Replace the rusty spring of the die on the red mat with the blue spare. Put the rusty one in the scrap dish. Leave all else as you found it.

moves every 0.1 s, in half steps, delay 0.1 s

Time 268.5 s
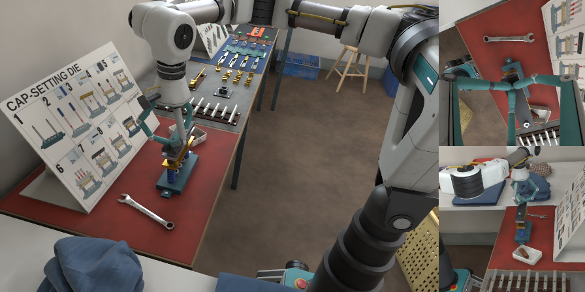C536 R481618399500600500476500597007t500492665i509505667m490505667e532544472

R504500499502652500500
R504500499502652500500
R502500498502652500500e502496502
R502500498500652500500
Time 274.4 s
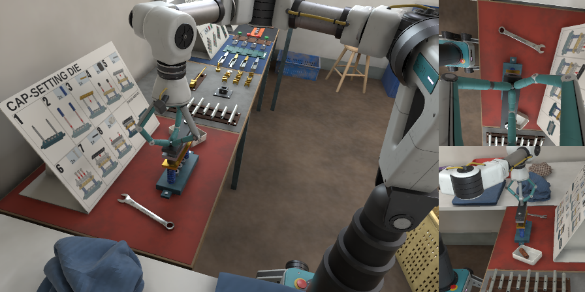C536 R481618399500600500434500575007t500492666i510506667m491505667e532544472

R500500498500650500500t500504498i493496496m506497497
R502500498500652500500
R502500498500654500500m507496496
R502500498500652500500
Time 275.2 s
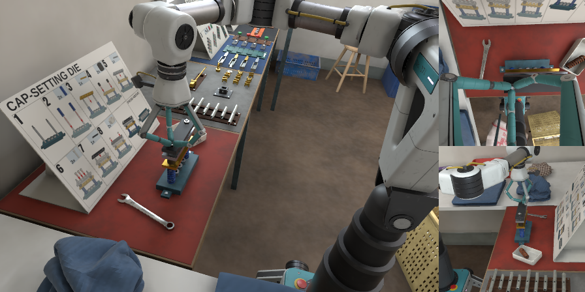C536 R481618399500600500585500552006t500492666i510505667m491504667e532544472

R502500500500652500500
R502500500500652500500
R502500500500652500500
R502500500500652500500
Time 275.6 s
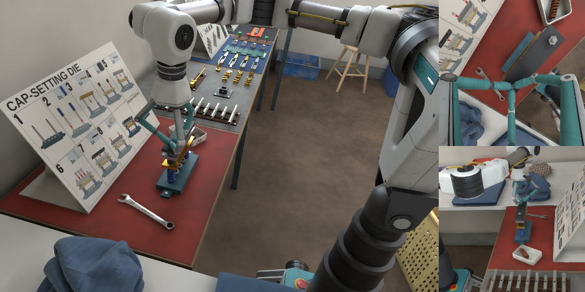C536 R481618399500600500595500468006t500492666i510505667m491504667e532544472

R504500501500652500500
R504500501500652500500e500498500
R504500499500652500500
R504500499500652500500
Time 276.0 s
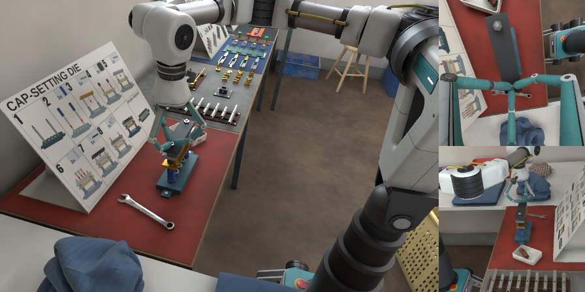C536 R481618399500600500537500407007t500492666i510505667m491505667e532544472

R504502499500626500500
R504502499500578500500
R502502498500536500500
Ri491499496m506491496
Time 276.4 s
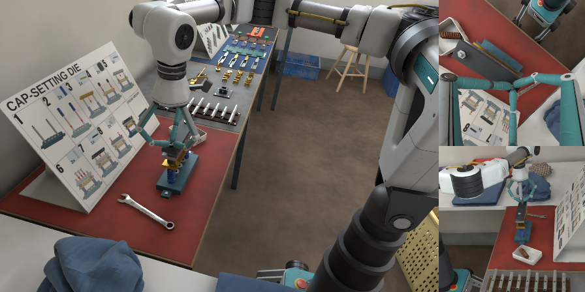C536 R481618399500600500482500402009t500492666i511504667m491508667e532544472

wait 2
Rt500504498i493499497m505494497
Rt500501499i498499499m502498499
Rt500499500i501500500m500501500
Rt500498500m499501500
Rt500497500i502501500m498502500
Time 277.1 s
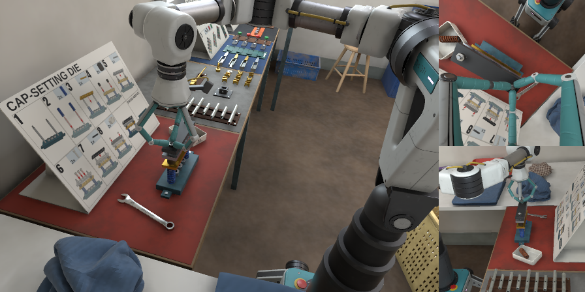C536 R481618399500600500480500402009t500491665i512505667m490508667e532544472

R503500496i503502500m497502500
Rt500493500i505503500m495503500
Rt500488501i509506500m491504500
Rt500489501i507505500m492503500
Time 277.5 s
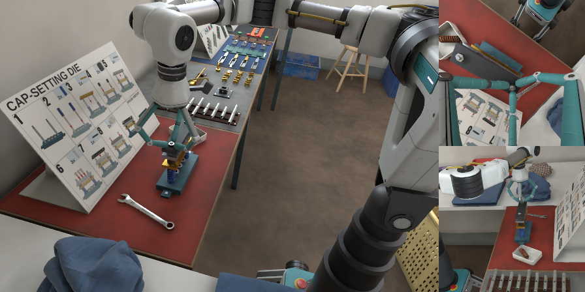C536 R481618399500600500481500402024t500483666i517508667m484511667e532544472

Rt500493501i504504500
Rt500498501m498500500
Rt500499501
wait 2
R502496498
R501480496
R498466491500502500500
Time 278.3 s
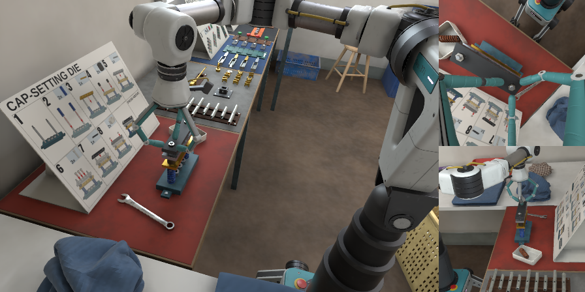C536 R481618399500600500481500402036t500476667i521512667m479512667e532544472

R482464466502514498500
R463480436502526498500
R443514404505540497500
R434548388504546499500
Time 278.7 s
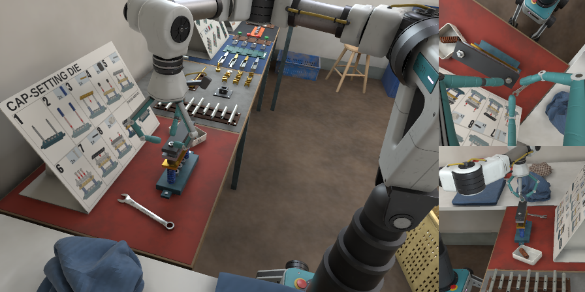C536 R478613393501600501472501404036t500476667i521512667m479512667e527542462

R437582392506544499500
R448602409504538501500
R468618441504524501500
R483624470502514502500
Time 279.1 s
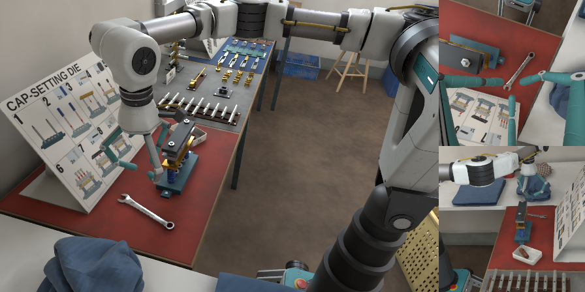C536 R467627377503600503450505414036t500476667i521512667m479512667e521550442

R496604491
R500574498
R502542498
R502522498
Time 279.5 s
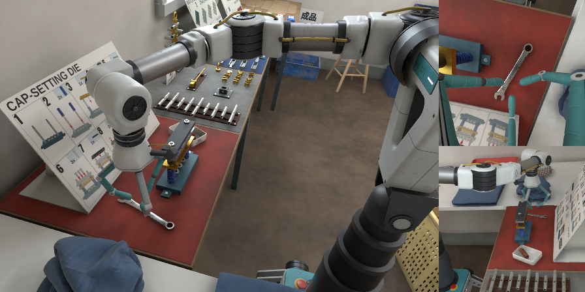C536 R466643375503600504447505416036t500476667i521512667m479512667e521557439

R502510498
R502504498
hold
hold
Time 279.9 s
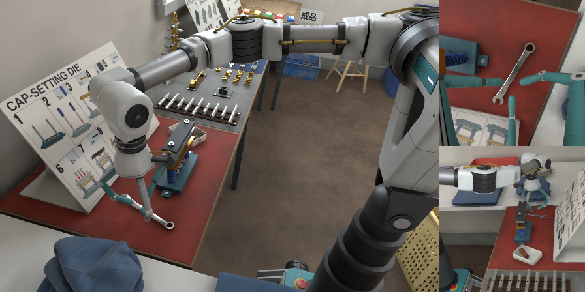C536 R466646375503600504447505415036t500476667i521512667m479512667e521558440

hold
R500510498500498500500
R502520498
R502530498
R502530498500498500500
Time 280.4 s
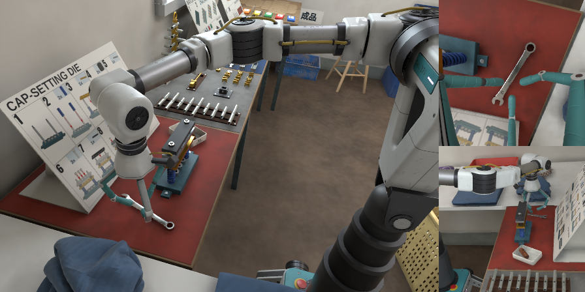C536 R466648375503600504447504415036t500476667i521512667m479512667e521560439

R502526498
R502520498
R500514498
R500508498
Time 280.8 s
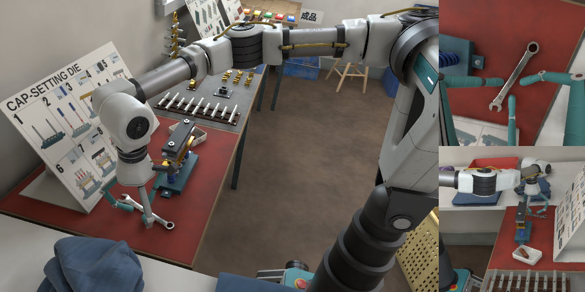C536 R466652375503600504448505415036t500476667i521512667m479512667e521562438

R500504498
hold
hold
Rt500503500i498499500m502499500
Rt500505500i496498500m504498500
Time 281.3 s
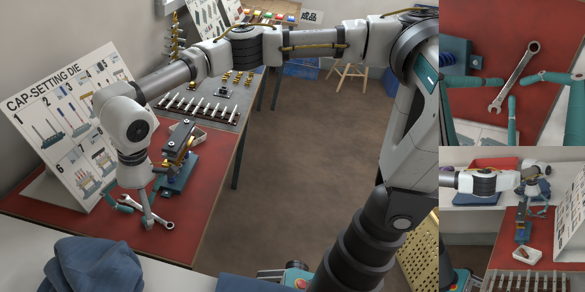C536 R466653375503600504448504415036t500476667i521512667m479512667e521562438

Rt500505500
Rt500505500i496498500m504498500
R502498498t500505500i496498500m504498500
Rt500499500i496498500m504497500
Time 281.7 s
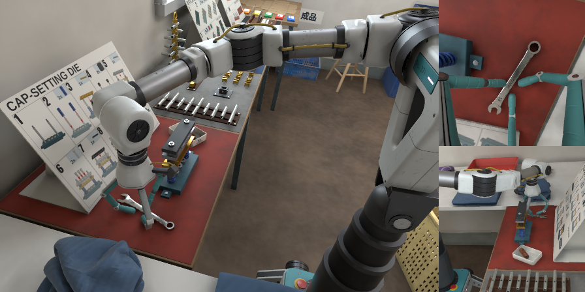C536 R466653375503600504448504415024t500482667i517509667m484510667e521562438

Ri496498500m504497500
Ri496498500m504497500
Ri496498500m504498500
Ri496497500m504498500
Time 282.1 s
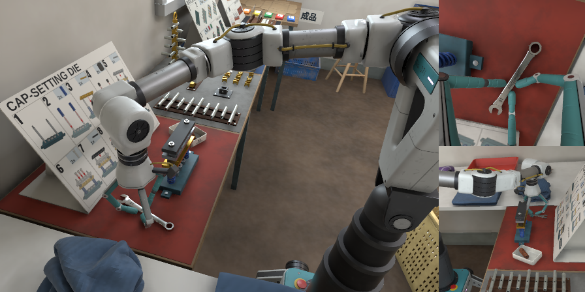C536 R466653375503600504448504415018t500480667i511507667m489507667e521562438

Ri496497500m504498500
Ri496497500m504497500
Ri496498500m504497500
Ri496497500m504497500
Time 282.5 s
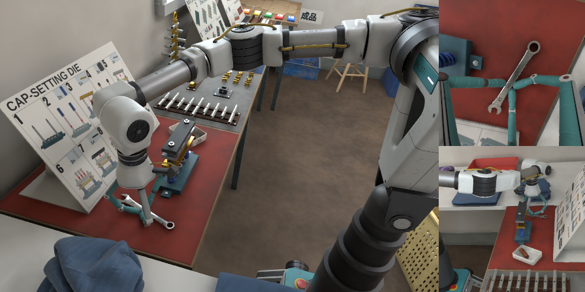C536 R466653375503600504448504415011t500480667i507504667m494504667e521562438

Ri496497500m504497500
Rt500504498i497498497m503498497
Rt500505498i496498497m504498497
R502494498t500505498i495498497m505498497
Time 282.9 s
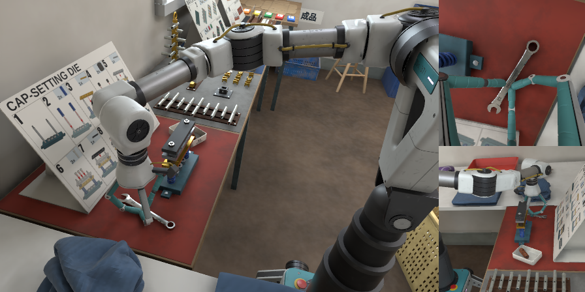C536 R466653375503600504448505415008t500481667i506503667m495503667e521562438

R502488498
R500482498
R500478498t500503499i495497497m506497497
R500476498t500504498i494497496m506497496
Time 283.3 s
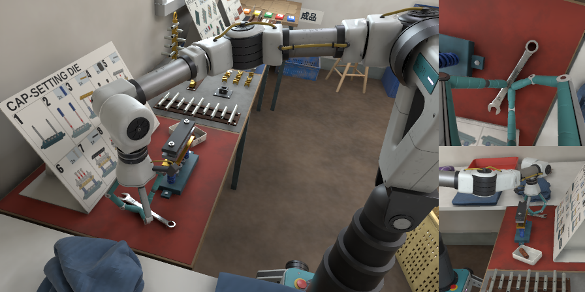C536 R466651375503600504448504415006t500483666i506503667m495502667e521561439

R502476498i493496496m507497496
R502480498t500505497i492496495m508496495
R502486498t500506497i491496495m509496495
Rt500507497
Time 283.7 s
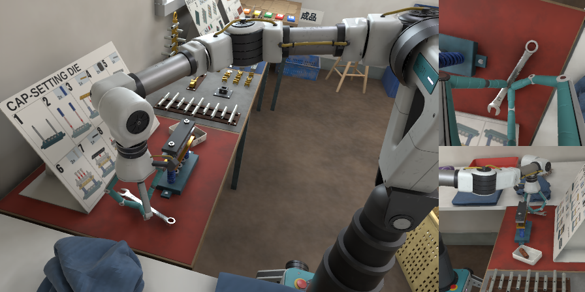C536 R466648375503600504448504415006t500483666i505502667m495502667e521560439

Ri490495494m510495494
Rt500508496i489494493m511495493
Ri488494493m512494493
Rt500509495i487494492m513494492
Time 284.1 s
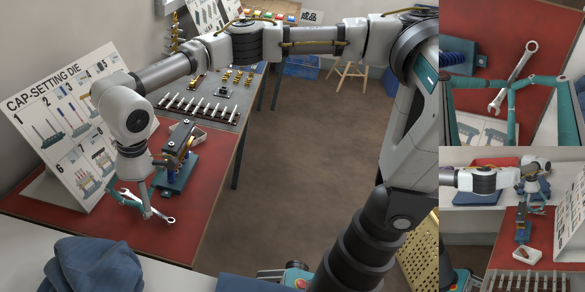C536 R466648375503600504448504415004t500484666i504502666m496502666e521559439

Rt500510495i488494493
Rt500511494i487493492m513493492
Rm514493492
R502488498t500512493i486492491m514492491
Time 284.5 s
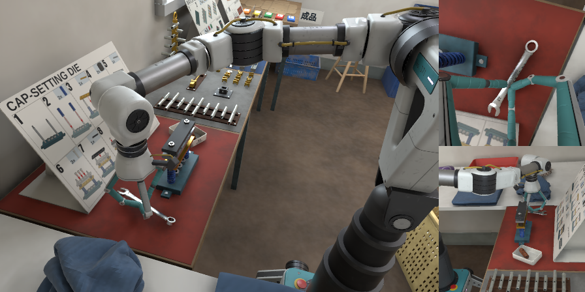C536 R466648375503600504448504415004t500484666i504502666m496502666e521559439

R502472498i485492490m515492490
R500442498500498500500t500513492i484492490m516492490
R500406500500492500500t500514491i484491489m516491489
R499384504496472501500
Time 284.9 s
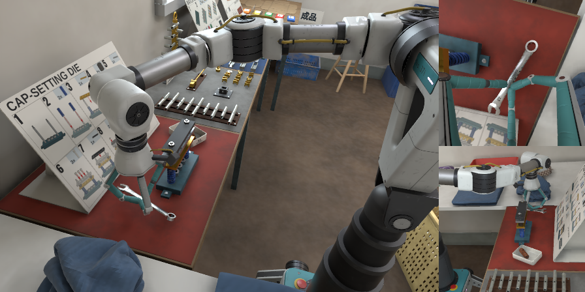C536 R466641375503600503449504414004t500484666i504502666m496501666e521556441

R498382512490438500500t500515491i482491488m518491488
R496394520486408499500
R494404523481384503500
R493410525481374505500
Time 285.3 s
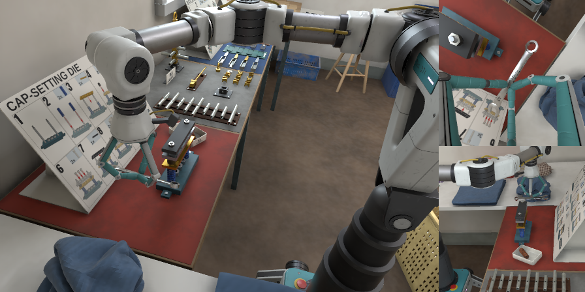C536 R465622377502600497491497400004t500484666i504501666m496501666e522547447

R493414525480370508500
R493426525479370512500
R493448525481370517500
R493470525480368521500
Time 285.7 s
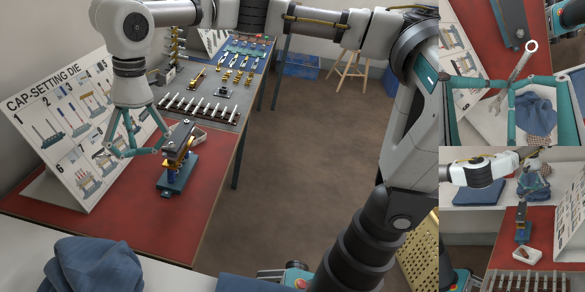C536 R464610381502599486561488422004t500484666i504501666m496501666e524545455

R493488525479368523500
R493498525481370527500
R493504525480372531500
R493506525479374535500
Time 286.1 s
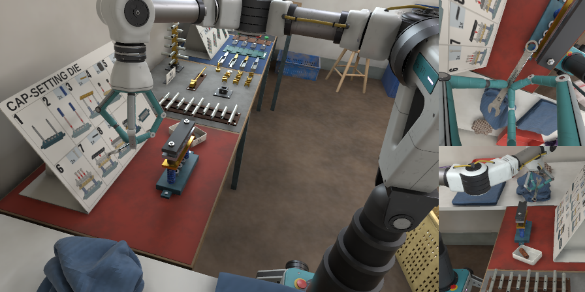C536 R462609385502597476599495486004t500484666i504501666m496501666e527548462

R493506525480374539500
R491506525480374541500
R493506525481374545500
R493506525481376547500
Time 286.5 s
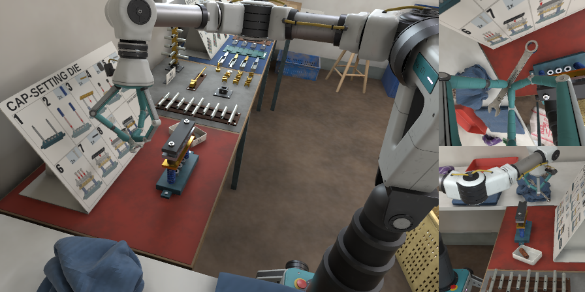C536 R461610389502594466582519555004t500484666i504501666m496501666e530554467

R493506525480378551500
R493510525480384553500
R494516523482392554500
R496522520486412544500
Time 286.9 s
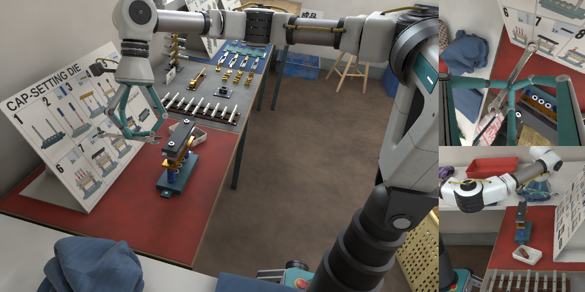C536 R459612393501590456522543588004t500484666i504501666m496501666e534560472

R498526510491442529500
R499526504495470515500
R500520500499488508500
R500512498
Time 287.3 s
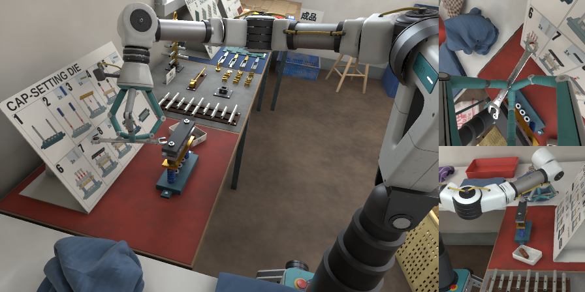C536 R459616394501588452493548588004t500484666i504501666m496501666e535564473

R502504498500498502500
hold
hold
hold
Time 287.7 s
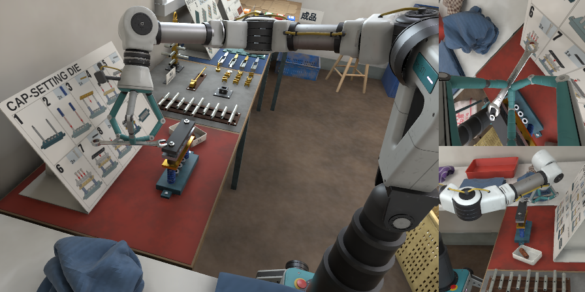C536 R459617394501588452491548587004t500484666i504501666m496501666e536564473

R503498496
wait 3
R507500495502494500500
R511502494504488503500
R517504495
R520502500
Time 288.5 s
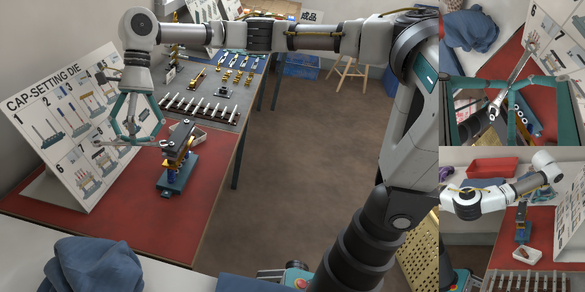C536 R460618394502588453488547587004t500484666i504501666m496501666e535564472

R521502506500498500500
R519500506
R514500503
hold
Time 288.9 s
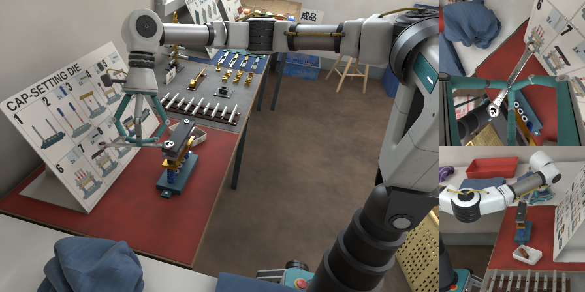C536 R463618395503588453486547587004t500484666i504501666m496501666e537565475

R506498499
hold
hold
hold
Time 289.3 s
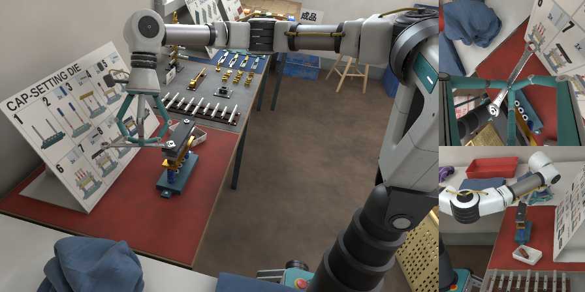C536 R464619395503588453486547587004t500484666i504501666m496501666e538565475

R500498508500514500500
R501498516500530500500
R503498525500542500500
R507496528500546500500
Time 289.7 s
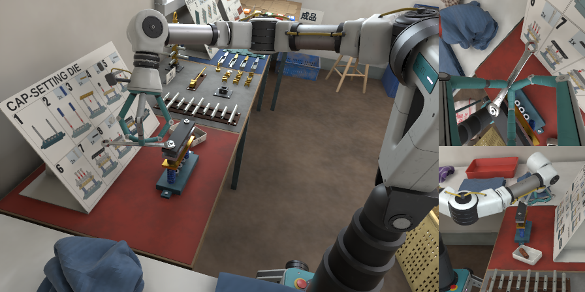C536 R463619397497588453498547588004t500483667i504501666m496501666e540565479

R509498528500548500500
R509498526500548500500t500507497i481493488m519493488
R512498525500548500500t500508497i481492488m519492488
R512498523500546500500t500495506i498502501m502502501
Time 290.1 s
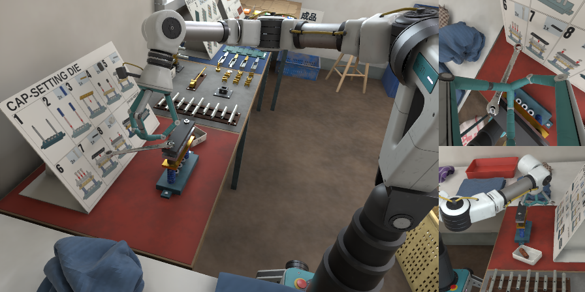C536 R464619402484588456522547586000t500492662i504499667m496499666e547565486

R509498516500532500500t500498506
R505498505500518500500t500500504
Rt500503501i497501499
Rt500505500
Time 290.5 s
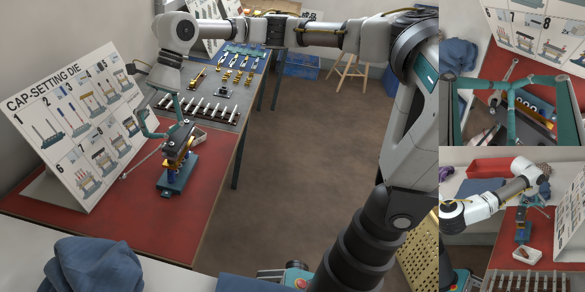C536 R464618405478588459534547581000t500491667i505501669m496501668e550565489

R503498496
Rt500505500m502500499
R502498498t500502498i495498496m504498497
Rt500503498i494498496m505498497
